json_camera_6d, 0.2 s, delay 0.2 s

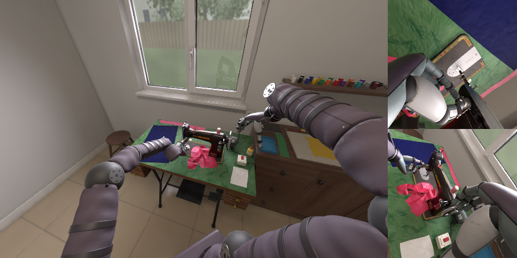R 263 41 616, 0 81 58, -45 -52 72, 114, tips 15 -24 137, 21 109 141, 4 109 141, -13 110 136, -28 111 118. L -72 93 950, 31 -56 77, 7 -80 -60, 0, tips 15 -31 140, 15 -52 141, 7 -38 65, -10 -37 58, -23 -35 52. Camera 757, 0 -81 -59
{"right": {"position": [0.263, 0.041, 0.616], "rotation": [-0.892, 0.264, -0.368, -0.452, -0.521, 0.724], "gripper": 0.114, "thumb": [0.015, -0.024, 0.137], "index": [0.021, 0.109, 0.141], "middle": [0.004, 0.109, 0.141], "ring": [-0.013, 0.110, 0.136], "little": [-0.028, 0.111, 0.118]}, "left": {"position": [-0.072, 0.093, 0.950], "rotation": [-0.949, -0.241, 0.203, 0.074, -0.796, -0.601], "gripper": 0.000, "thumb": [0.015, -0.031, 0.140], "index": [0.015, -0.052, 0.141], "middle": [0.007, -0.038, 0.065], "ring": [-0.010, -0.037, 0.058], "little": [-0.023, -0.035, 0.052]}}

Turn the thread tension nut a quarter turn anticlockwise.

{"right": {"position": [0.263, 0.041, 0.617], "rotation": [-0.892, 0.264, -0.366, -0.452, -0.522, 0.723], "gripper": 0.114, "thumb": [0.015, -0.024, 0.137], "index": [0.021, 0.109, 0.141], "middle": [0.004, 0.109, 0.141], "ring": [-0.013, 0.110, 0.136], "little": [-0.028, 0.111, 0.118]}, "left": {"position": [-0.072, 0.092, 0.950], "rotation": [-0.949, -0.128, 0.287, -0.062, -0.820, -0.569], "gripper": 0.000, "thumb": [0.015, -0.043, 0.137], "index": [0.017, -0.040, 0.136], "middle": [0.007, -0.038, 0.065], "ring": [-0.010, -0.037, 0.058], "little": [-0.023, -0.035, 0.052]}}
